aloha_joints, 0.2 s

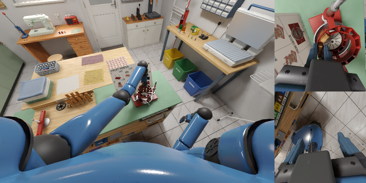R joints 40 -9 121 0 -112 -20, 300 -400 950, 0 0 -100, -34 -94 0, 94. L joints -24 50 45 9 -91 -72, 646 -72 1018, -1 -17 -99, -100 10 0, 19. Torso joints 790. Base. Camera 101 0 1704, 56 1 -83, 1 -100 0
[-0.413, 0.873, 0.778, 0.163, -1.595, -1.249, 0.20, 0.697, -0.160, 2.111, 0.000, -1.953, -0.348, 1.00, 0.790, 0.000, 0.000, 0.000]

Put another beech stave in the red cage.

[-0.414, 0.873, 0.823, 0.163, -1.638, -1.236, 0.20, 0.697, -0.161, 2.111, 0.000, -1.953, -0.348, 1.00, 0.790, 0.000, 0.000, 0.000]
